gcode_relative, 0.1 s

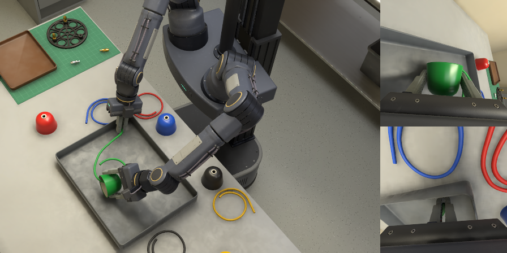R 478 167 28, 28 25 -93, -96 9 -27, 6. L 599 367 57, 57 -56 -60, -6 -76 65, 69. Camera 835 1185 1630, -30 -48 -83, -89 45 6

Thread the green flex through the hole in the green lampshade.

T1 G91 G1 X0.0 Y0.0 Z0.0 A0.0 B0.0 C0.0 S0.3
T2 G91 G1 X-0.7 Y0.0 Z-3.3 A5.7 B-1.0 C0.7 S58.8
